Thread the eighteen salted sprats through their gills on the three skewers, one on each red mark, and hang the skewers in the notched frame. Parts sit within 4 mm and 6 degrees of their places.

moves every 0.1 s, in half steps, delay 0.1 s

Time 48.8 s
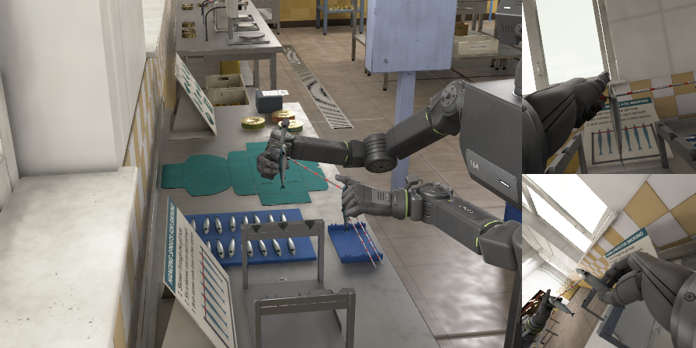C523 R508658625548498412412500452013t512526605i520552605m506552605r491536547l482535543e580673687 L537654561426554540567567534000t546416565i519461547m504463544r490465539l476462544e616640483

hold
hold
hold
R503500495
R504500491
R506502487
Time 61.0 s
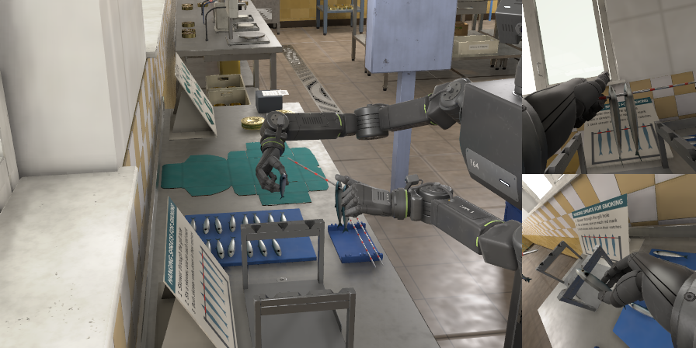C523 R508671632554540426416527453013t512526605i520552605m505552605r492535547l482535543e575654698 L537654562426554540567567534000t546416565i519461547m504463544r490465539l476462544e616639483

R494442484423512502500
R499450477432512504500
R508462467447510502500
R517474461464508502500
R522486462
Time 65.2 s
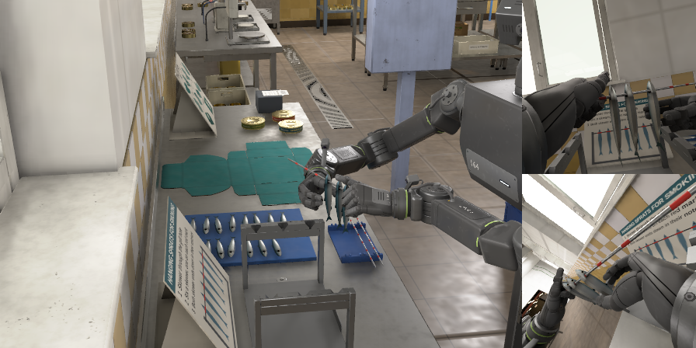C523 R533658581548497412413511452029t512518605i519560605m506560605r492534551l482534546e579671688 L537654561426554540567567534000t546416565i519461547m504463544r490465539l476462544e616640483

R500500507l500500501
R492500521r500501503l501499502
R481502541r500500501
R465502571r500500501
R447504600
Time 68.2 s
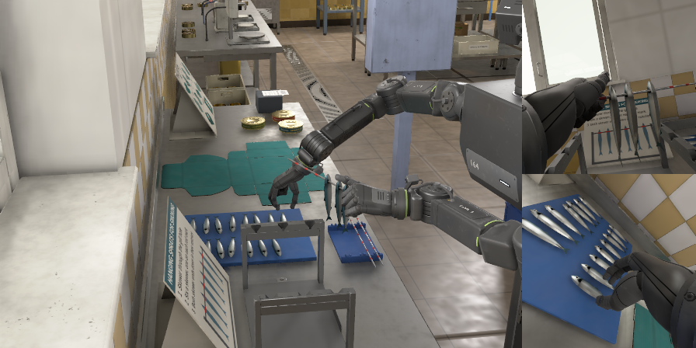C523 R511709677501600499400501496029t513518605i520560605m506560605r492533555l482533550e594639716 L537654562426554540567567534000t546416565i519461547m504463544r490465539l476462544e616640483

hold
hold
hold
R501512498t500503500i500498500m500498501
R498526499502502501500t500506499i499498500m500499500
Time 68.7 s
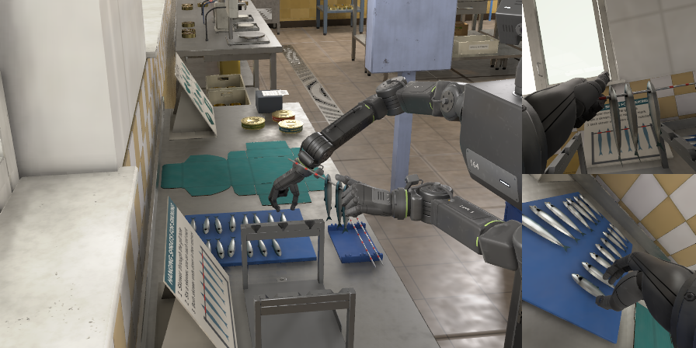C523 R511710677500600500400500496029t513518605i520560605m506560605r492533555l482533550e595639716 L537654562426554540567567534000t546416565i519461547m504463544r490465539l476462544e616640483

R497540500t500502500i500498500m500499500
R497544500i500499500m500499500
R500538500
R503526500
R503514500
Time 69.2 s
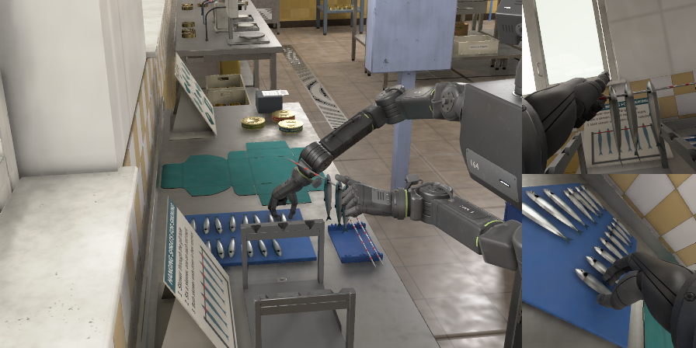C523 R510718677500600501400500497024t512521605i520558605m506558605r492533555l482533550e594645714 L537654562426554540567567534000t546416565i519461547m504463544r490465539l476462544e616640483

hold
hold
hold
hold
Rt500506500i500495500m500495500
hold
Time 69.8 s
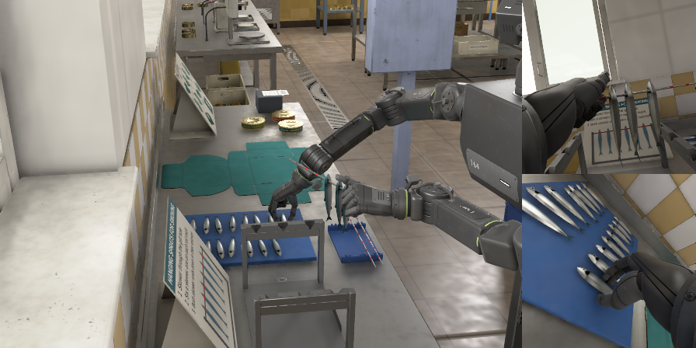C523 R511719677500600501400500497024t512521605i520557605m506557605r492533555l482533550e594647714 L537654561426554540567567534000t546416565i519461547m504463544r490465539l476462544e616640483

Ri500495500m500494500
Rt500507500i500494500m500494500
Rt501502500i500499500m500497500
Rt501507498i499498499m499498499
Rt501512496i499496498m499497497r500501498l500500498
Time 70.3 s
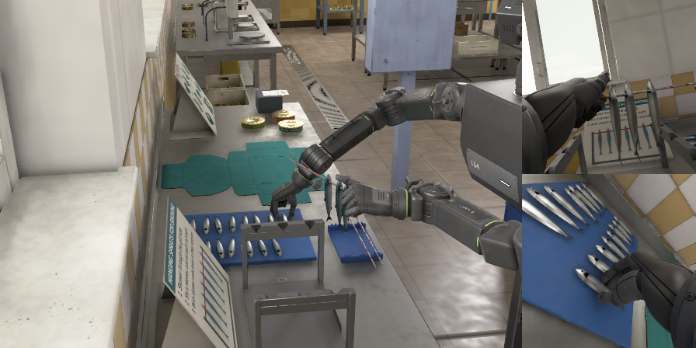C523 R511719677500600501400500497015t512524606i520552606m506551606r492533555l482533550e594647714 L537654561426554540567567534000t546416565i519461547m504463544r490465539l476462544e616640483

Rt502516495i499494498m499495497r500500497
Rl501500498
Rm500494498r500500498l501500498
Rt501513496i499493498r500500498
Rr500500498l500500498
R503498500
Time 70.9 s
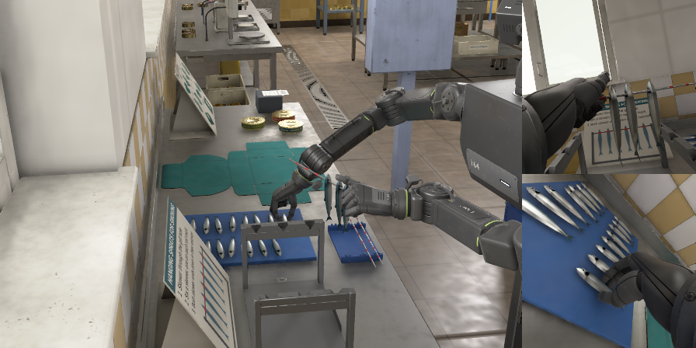C523 R511719677500600501400500497013t512526605i520552605m505551605r492533551l483533547e594647714 L537654561426554540567567534000t546416565i519461547m504463544r490465539l476462544e616640483

R503492500i499494498r500500498l500500498
R501474498498502499500
R501448496496502499500
R499422484487504494500r500501499l500501499
R499406470477506484500
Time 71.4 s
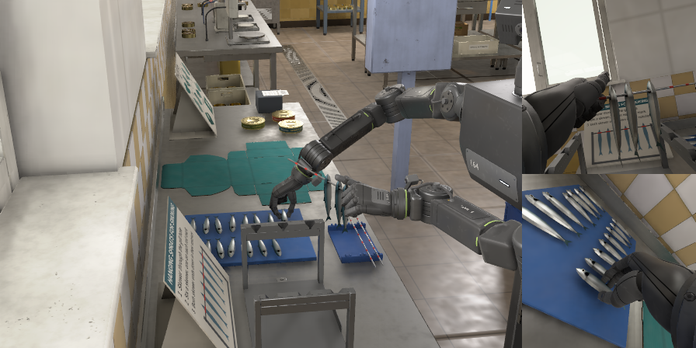C523 R510715677501600499400501497013t512526605i520552605m505551605r492533549l482533545e594645715 L537654562426554540567567534000t546416565i519461547m504463544r490465539l476462544e616640483

R494400452464508475500
R492402438451510468500r499501499l500501499
R490408430439506465500
R489412424432502465500
R491416425429496470500
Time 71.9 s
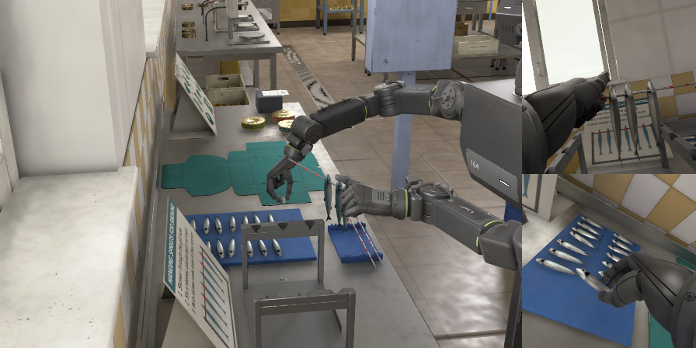C523 R509696666518594471402519501013t512526605i520552605m505551605r491535548l482535543e592641714 L537654561426554540567567534000t546416565i519461547m504463544r490465539l476462544e616640483

R491418425426492473500r500501499
R493422427424490479500e472540471
R492424428424488483500
R492428431423486488500
R494430432422486492500
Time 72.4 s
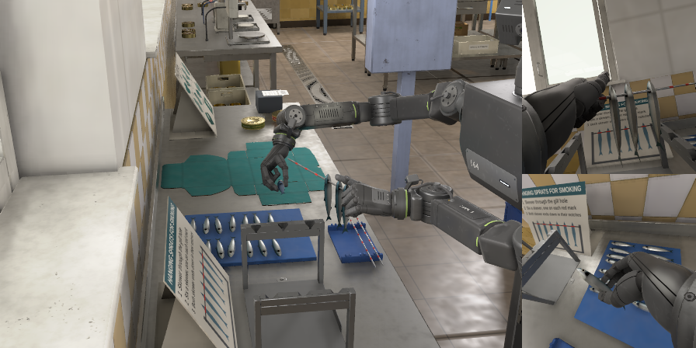C523 R507680650535564432407531482013t512526605i520552605m505551605r491536547l482535543e586648709 L537654562426554540567567534000t546416565i519461547m504463544r490465539l476462544e616640483

R495434433422486497500
R494436435421486501500
R494438435422486504500
R497442434425488506500
R503450433434490507500
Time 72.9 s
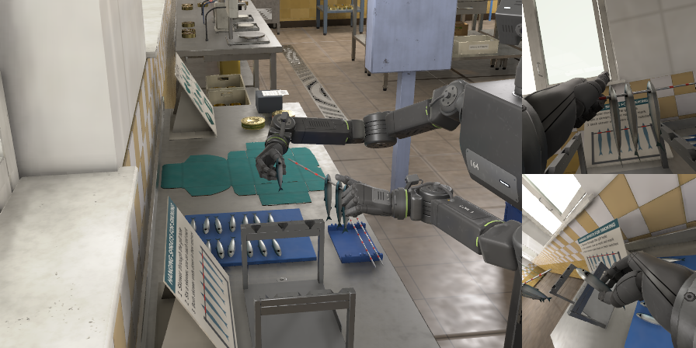C523 R506666637544521413410516459013t512526605i520552605m505551605r491536547l482535543e582660700 L537654562426554540567567534000t546416565i519461547m504463544r490465539l476462544e616640483

R512462430449494506500
R519474438465496505500
R521484449
R518492467
hold
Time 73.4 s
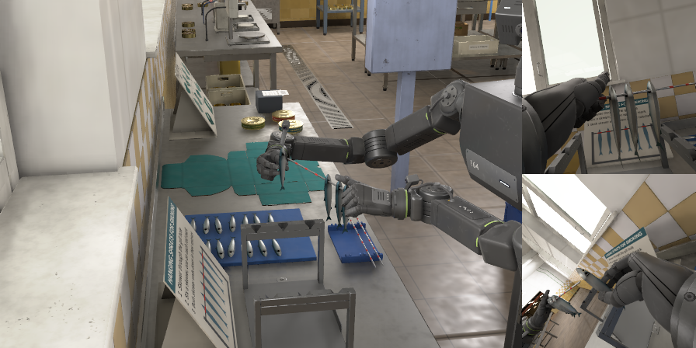C523 R508659625547497412412500453013t512526605i520552605m505551605r491536547l482535543e581671690 L537654561426554540567567534000t546416565i519461547m504463544r490465539l476462544e616640483

hold
hold
hold
R506500495
R509500491
R510502490
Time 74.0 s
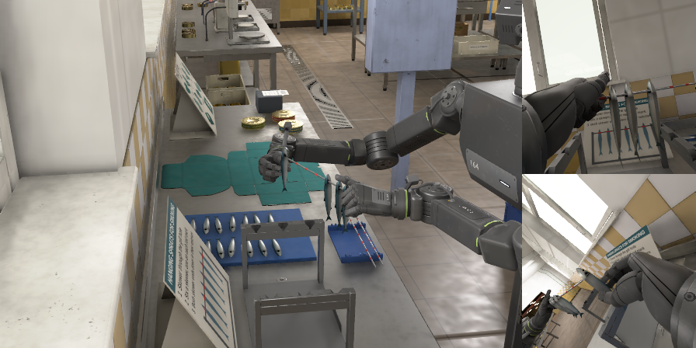C523 R509659623547497412412500453013t512526605i520552605m505551605r491536547l482535543e581672689 L537654561426554540567567534000t546416565i519461547m504463544r490465539l476462544e616640483

R510502490
R509502491
hold
R506500492e499496502
R509498487
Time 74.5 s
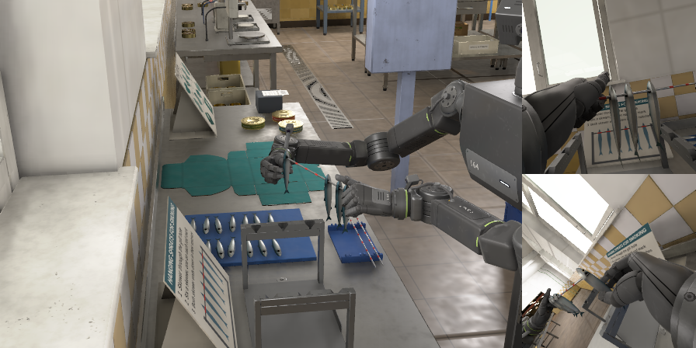C523 R510659621547497412412500453013t512526605i520552605m505551605r491536547l482535543e582673689 L537654561426554540567567534000t546416565i519461547m504463544r490465539l476462544e616640483

R517498473
R527496458501500498500
R541494431502500497500
R554494409502500494500
R564494394502500494500
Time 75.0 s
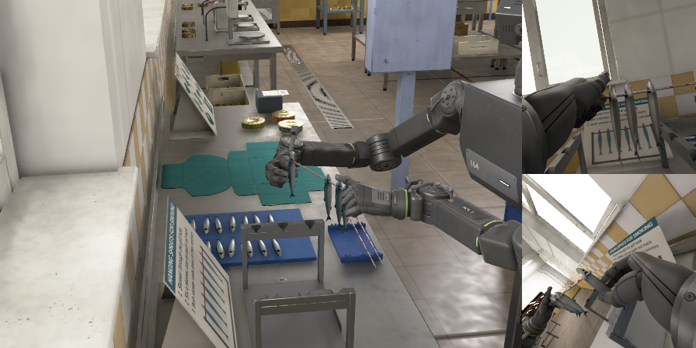C523 R514659613547497412412501453013t512526605i520552605m505551605r491536547l482535543e583673689 L537654562426554540567567534000t546416565i519461547m504463544r490465539l476462544e616640483

R567494390502500494500
R560494400502500494500
R550496418
R536498442e492500490
R524498463
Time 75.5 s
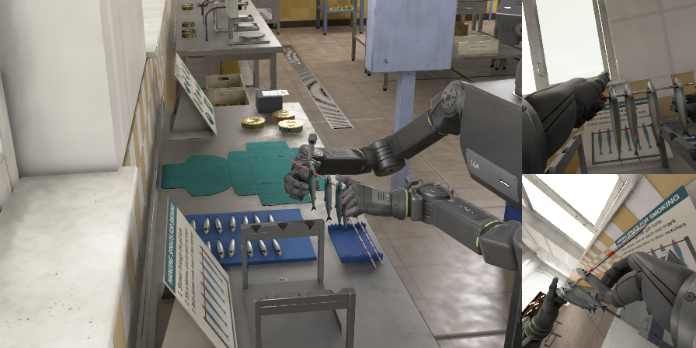C523 R525658594547496412412505453013t512526605i520552605m505551605r491536547l482535543e585676687 L537654561426554540567567534000t546416565i519461547m504463544r490465539l476462544e616640483

hold
R507500493
R504500498
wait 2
Rt501509497i499495498m500495498
Rt500503499i500498499m500498499
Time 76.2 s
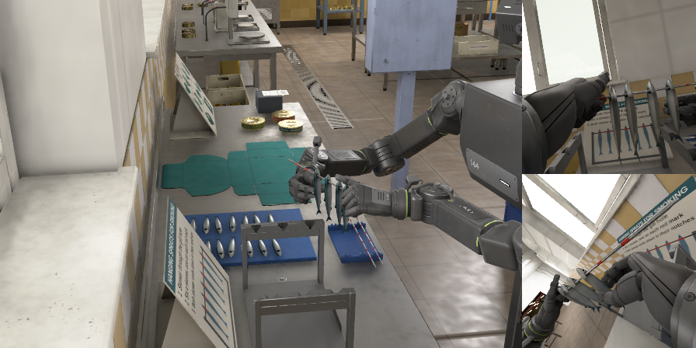C523 R527658590547496412412505453013t512526605i520552605m505551605r491536547l482535543e584676687 L537654561426554540567567534000t546416565i519461547m504463544r490465539l476462544e616639483

Rt500499500i500501500m500501500
Rt500499500i500502500m500502500
Rt500499500i500502500m500502500
Rt500498500i500502500m500502500
Rt500495500i500505500m500506500r500500501l500500501
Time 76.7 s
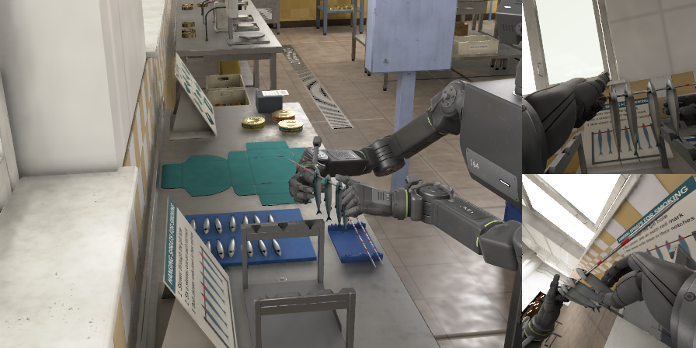C523 R527658590547496412412505453018t512524605i520554605m505554605r491536547l482535543e584676687 L537654561426554540567567534000t546416565i519461547m504463544r490465539l476462544e616639483

Rt501495500i500506500m500506500r500498503l500499503
Rr500499505
Rr500499503l501499504
Rr500500502
R502500501r500500502l501499503
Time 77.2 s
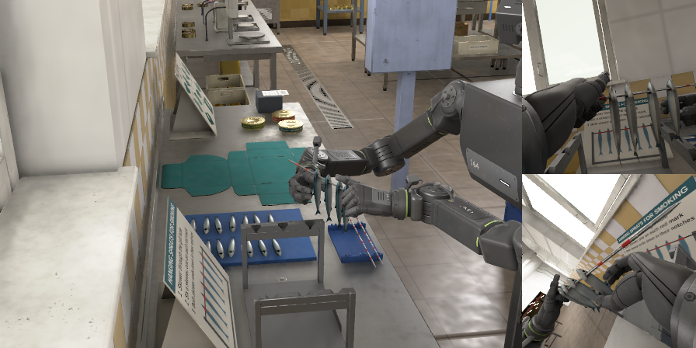C523 R527658590547496412412505453029t512519605i520560605m505560605r492534551l482534546e584676687 L537654561426554540567567534000t546416565i519461547m504463544r490465539l476462544e616639483

R500500507l500499502
R492500521r500500502
R480502542r500500502l500500501
R463504574
R446506601
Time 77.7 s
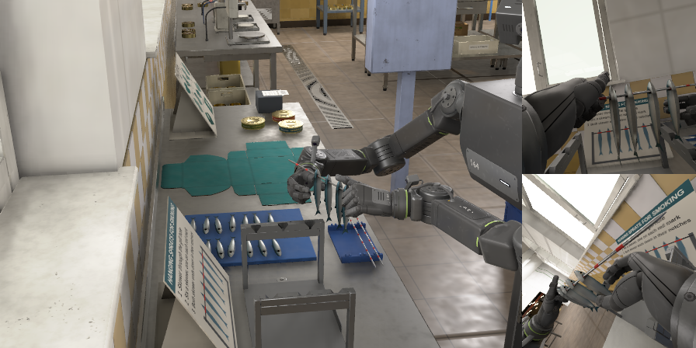C523 R526659593547496412412505453029t512518605i520560605m505560605r492534554l482532550e585676687 L537654561426554540567567534000t546416565i519461547m504463544r490465539l476462544e616639483

R436510623502500501500r500500501
R434514630506500502500
R443522616520502507500
R456532594532504513500
R472544568551506518500
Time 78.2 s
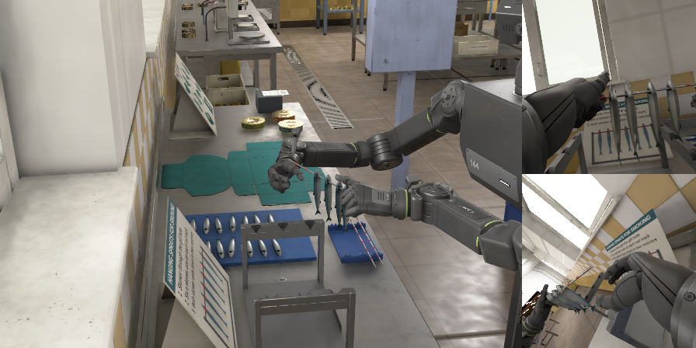C523 R514662615547500412412506453029t512518605i520560605m505560605r492534556l482533550e584672691 L537654561426554540567567534000t546416565i519461547m504463544r490465539l476462544e616639483

R483554549562508524500e492444546
R490558535570510525500
R494560530574510527500
R495562528575510528500
R493562527575510528500
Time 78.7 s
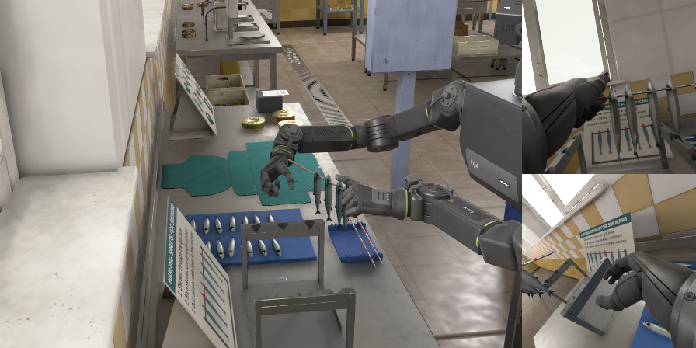C523 R509674626539541418408510462029t512518605i520560605m505560605r492534556l482533550e583662699 L537654562426554540567567534000t546416565i519461547m504463544r490465539l476462544e616640483

R494564525575510528500
R496564524574510530500
R496564524574510530500
R497566522575510528500
R495566521575510528500
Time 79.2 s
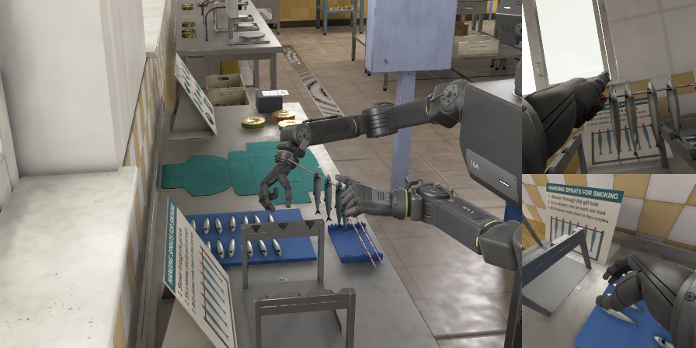C523 R507689632522583448404509473029t512518605i520560605m505560605r492534556l482533550e582654704 L537654561426554540567567534000t546416565i519461547m504463544r490465539l476462544e616640483

R493566520573510529500
R494568515565510526500
R495572514553508522500
R499564509536506515500
R501552506
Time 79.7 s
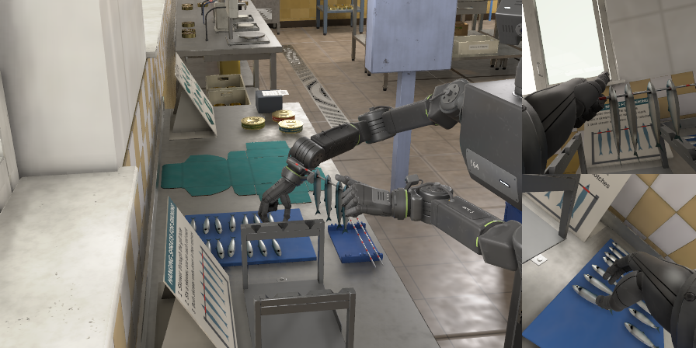C523 R505703637504600491402502483029t512518605i520560605m505560605r492534556l482533550e580657700 L537654561426554540567567534000t546416565i519461547m504463544r490465539l476462544e616640483

R503534502
R503516500504500501500
hold
hold
hold
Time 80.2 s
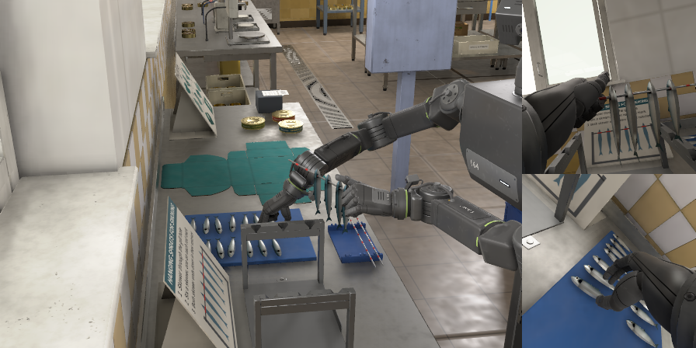C523 R504710638500600500401500484029t512518605i520560605m505560605r492534556l482533550e580661698 L537654561426554540567567534000t546416565i519461547m504463544r490465539l476462544e616640483

R503512502t500502500i500498500m500498500
R502526504t500505499m500498499
R504538505500498503500t500502500m500499500
R504542505
R503536502
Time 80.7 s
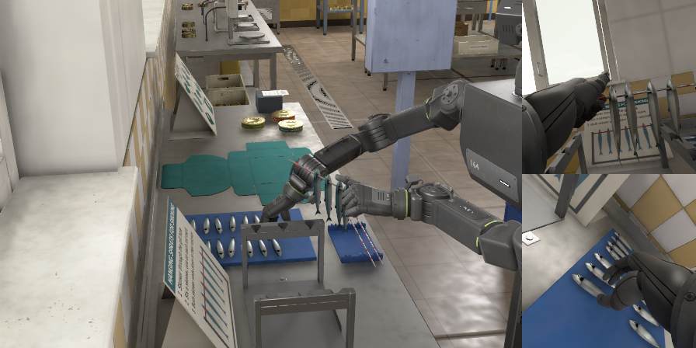C523 R504714639500600500401500484024t513522604i520559605m505558605r492534556l482533550e580662697 L537654561426554540567567534000t546416565i519461547m504463544r490465539l476462544e616640483

R502526501500500500500
R503516500
hold
hold
hold
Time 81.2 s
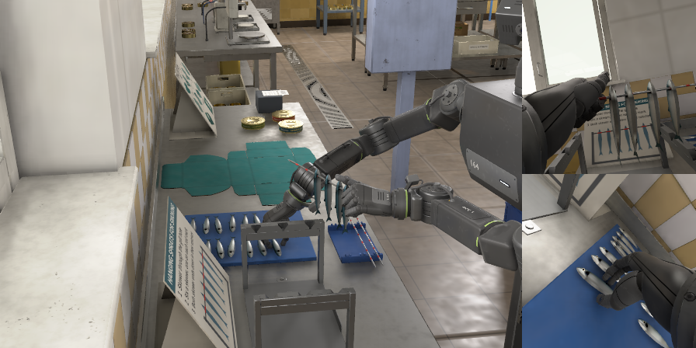C523 R504719639500600500401500483025t512521605i520558605m505559605r492534556l482533550e581664696 L537654561426554540567567534000t546416565i519461547m504463544r490465539l476462544e616640483

Rt500505500i500496500m500495500 L500500500502500501500
L500502500503502502500
Rt500505500i500496500m500495500 L499506502507502505500
Rt500505500i500495500m500495500 L498506503509502504500
Rt500506500m500495500 L496506502508502506500
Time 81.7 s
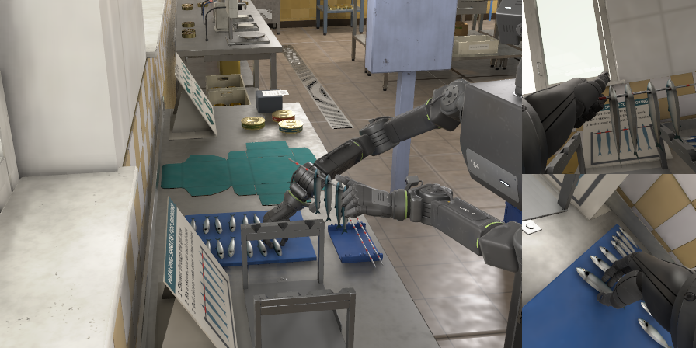C523 R505719639500600500401500483018t512524605i520555605m505554605r492534556l482533550e581664696 L537655562426553541566567534000t546416565i519461547m504463544r490465539l476462544e616640483

R500500500t500502499i500499500m500499499 L496506502508502503500i500500501m500500501r500500502l500500501
R502496501t501507497i499499499m500498498r500500499
R502488501t501512496i499497499m500496498r500500498l500500498
R502466501498500499500t501514496i499495498m500494498r500500497l501500498 Lm500500501r500500502
R501440498496500495500t501512497i499494498l501500498 Li500499499m500499499r500499498l500500499
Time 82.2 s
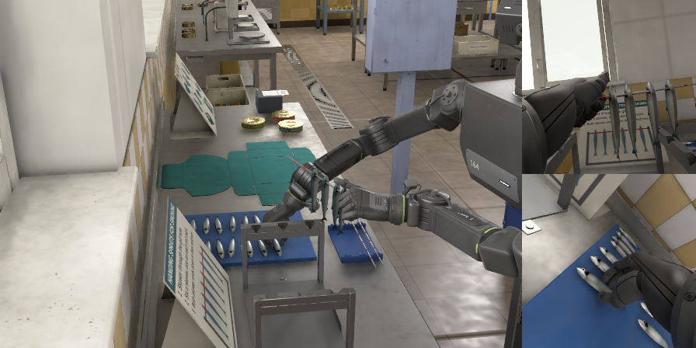C523 R504719639500600500401500483014t513526604i520553605m506552605r492534555l482533550e581663696 L536656562425550544565566536000t546416565i519462548m504463545r490465541l476462545e616643483

R502416497488500486500r500500498l501501498
R501402496478498475500r500500498
R499400494466496464500r500500498l500500498 Lm500499499
R499402492455496456500
R499406492446494452500r500500498l500500498
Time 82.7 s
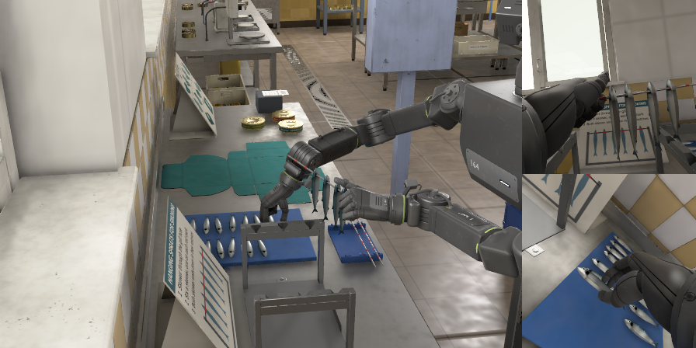C523 R505704639511599491402509482013t513527604i520553605m506552605r492534551l483533546e578657699 L536656562425549544565566536000t546416565i519461547m504463545r490465539l476462544e616643483

R500408490439492455500
R500410490434492459500
R501414491431494466500m499494497r500501498l500501499e487490494
R501416491429496472500e492492497
R502420494428496477500e497498498
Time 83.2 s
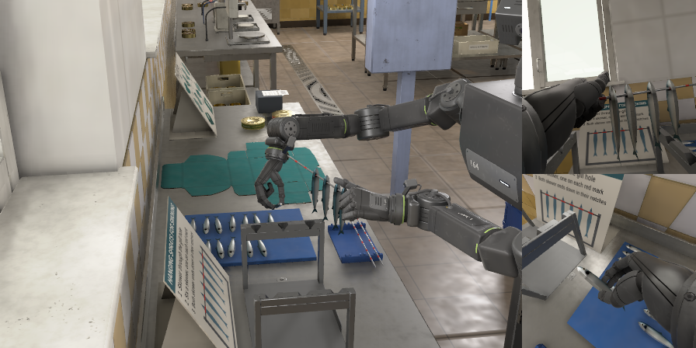C523 R505686636540580455409529470013t513527604i520553605m506552605r492534549l482534544e575654698 L536656562425549544565566536000t546416565i519461547m504463545r490465539l476462544e616643483

R503422492426498480500
R503424492425500485500
R505428493424502491500m500495498r500501499l500501499
R506430492423504495500
R508434489426506497500
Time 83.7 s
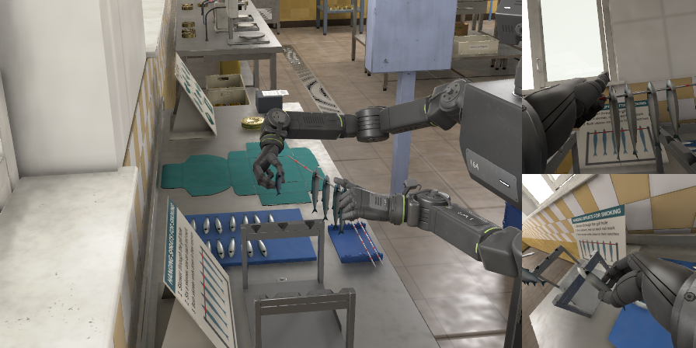C523 R505670633549543424413521455013t513527604i520553605m505551605r492535548l482535543e576656697 L536656562425549544565566536000t546416565i519461547m504463545r490465539l476462544e616643483

R510440482432508499500
R517454473447506499500
R521468463461506500500
R523482460
R521492466488502499500
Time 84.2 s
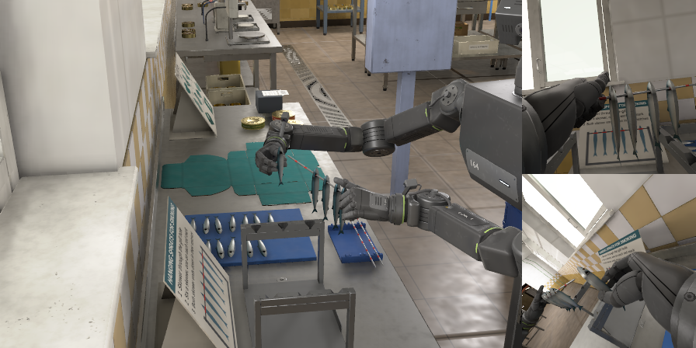C523 R507657629546508412411502454013t513527604i520553605m505552605r492535547l482535543e580665694 L536656562425549544565566536000t546416565i519461547m504463545r490465539l476462544e616643483

R515496479
hold
hold
Rt500511496r499501500
hold
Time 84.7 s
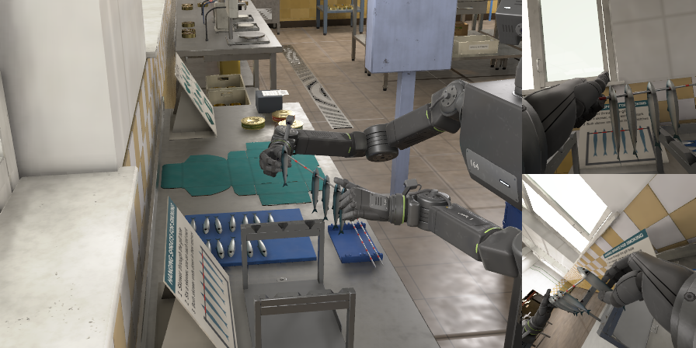C523 R509656625545503411411500455013t513527604i520553605m505552605r492535547l482535543e582668694 L536656562425549544565566536000t546416565i519461547m504463545r490465539l476462544e616643483

R504498498
hold
R505500493
R506502492
R506504487
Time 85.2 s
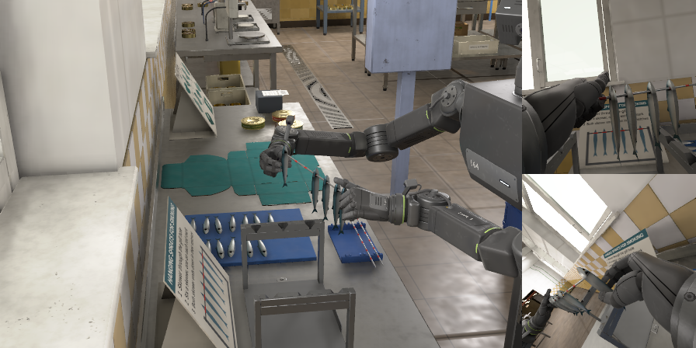C523 R509656624545503411411500455013t512527604i520553605m505552605r491536547l482535543e582668694 L536656562425549544565566536000t546416565i519461547m504463545r490465539l476462544e616643483

R508504489
R507504490
hold
R506500492
R509498487
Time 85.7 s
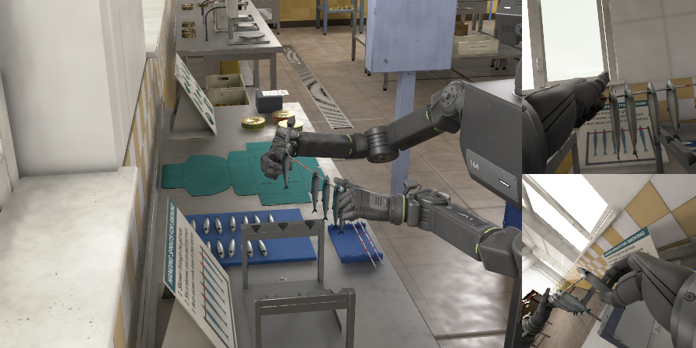C523 R510658622545503411411500455013t512527604i520553605m505552605r491536547l482535543e582669693 L536656562425549544565566536000t546416565i519461547m504463545r490465539l476462544e616643483

R517498473
R525498457
R538500431498500499500
R550500411
R551500409498498499500
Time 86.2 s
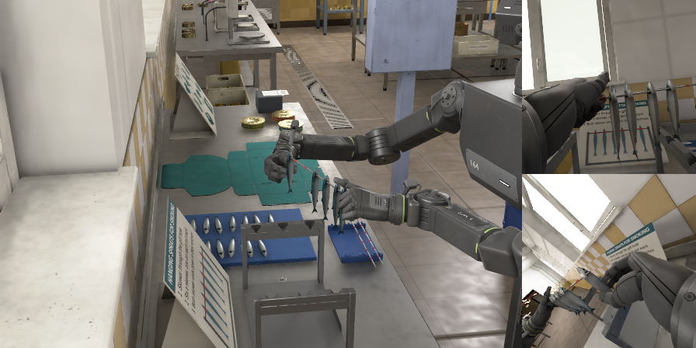C523 R513658616546503411411500454013t512527604i520553605m505552605r491536547l482535543e583670692 L536656562425549544565566536000t546416565i519461547m504463545r490465539l476462544e616643483

R546502420
R534502441498500499500
R524502463
R514502480
hold
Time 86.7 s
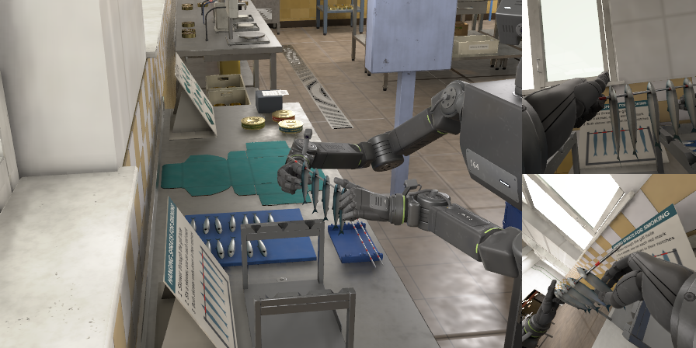C523 R521658602546502411411501454013t512527604i520553605m506552605r491536547l482535543e584674690 L536656562425549544565566536000t546416565i519461547m504463545r490465539l476462544e616643483

hold
hold
Rt500508498i500496499m499496498
Rt500503500i500499500m500498500 Li500500501m500500501r500500502l500500501
Rt500499500i500501500m500501500
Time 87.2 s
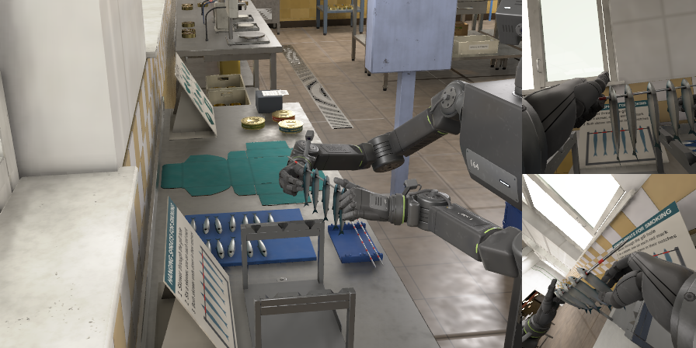C523 R522659601546501411411501454014t512526604i520553605m505552605r491536547l482535543e584674690 L536656562425549544565566536000t546416565i519461547m504463545r490465539l476462544e616643483

Rt500499500i500501500
Rt500499500i500502500m500502500
Rt500498500i500503500m500502500 Lm500499500
Rt500495500i500505500m500506500r500499501l500499501 Lr500499501
Rt501495500r500500503l500500502
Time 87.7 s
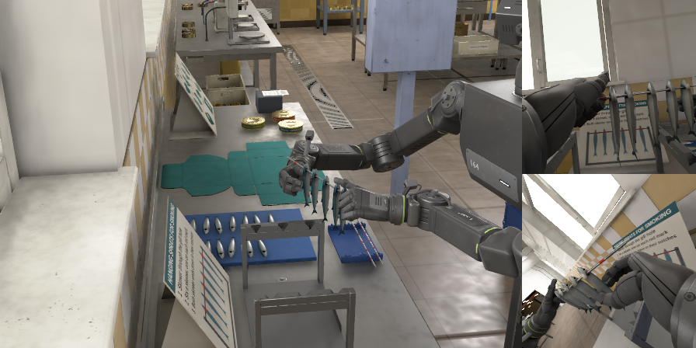C523 R522659601546501411411501454020t512523604i520556605m505555605r491536547l482535543e584674690 L536656562425549544565566536000t546416565i519462548m504463546r490465541l476462545e616643483

Rm500504500r500499504l500499503 Li500498498m500498498r499498497l499500498
Ri500501500l501497503
Ri500501500r501498504l501498504
R502500501
R500500507r500499503l500501502
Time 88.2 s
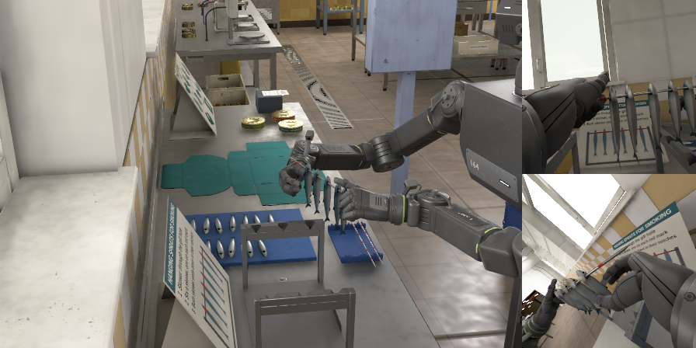C523 R522659601546501411411501454028t513519604i520560605m505560605r492534553l482532548e584674690 L536656562425549544565566536000t546416565i519461547m504462545r489465539l475462544e616643483

R491500523l500500501
R481500545l500500501 Ll500500499
R463502577r500500501
R450506607504500501500
R448516620517502504500
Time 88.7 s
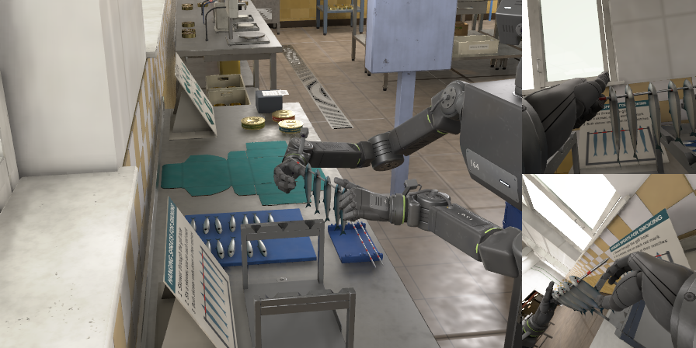C523 R517659609546501411411501454028t513519604i520560605m505560605r492533555l482533550e585673690 L536656562425549544565566536000t546416565i519461547m504462545r489465539l475463543e616643483

R454526622530506509500
R467540614547510513500e499442550
R478552604561512518500e508434559
R486560597569514519500e514430561
R489564592573514522500e516432557
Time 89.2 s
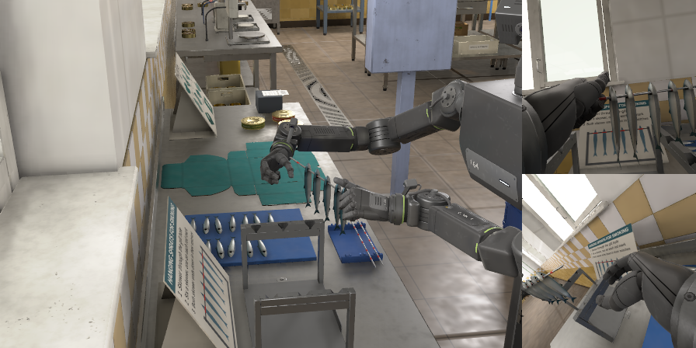C523 R509667632540528413408506460028t513519604i520560605m505560605r492533555l482533550e584665698 L536656562425549544565566536000t546416565i519461547m504462545r489465539l475463543e616642483

R490566591576514521500
R490566588577514522500
R490568588577516522500
R491568586577516522500
R491568586576516524500
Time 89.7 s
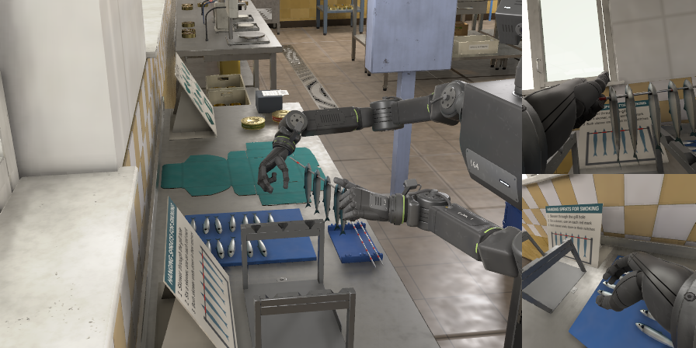C523 R506683650524573436404509474029t513519604i520560605m505560605r492533555l482533550e588652709 L536656562425549544565566536000t546416565i519461547m504462545r489465539l475463543e616643483

R491568586574514523500
R492568585574514523500
R492570582573514522500
R492574570567514520500
R493576559556512517500
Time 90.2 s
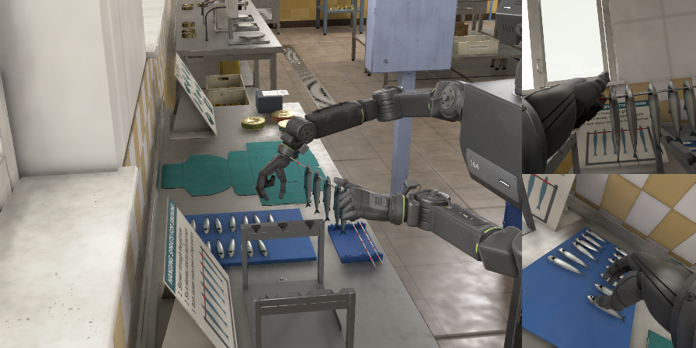C523 R503698669507597479401504488029t513519604i520560605m505560605r492533555l482533550e591644713 L536656562425549544565566536000t546416565i519461547m504462545r489465539l475463543e616643483

R498568538538508512500
R501554520523504506500
R501534508
hold
hold
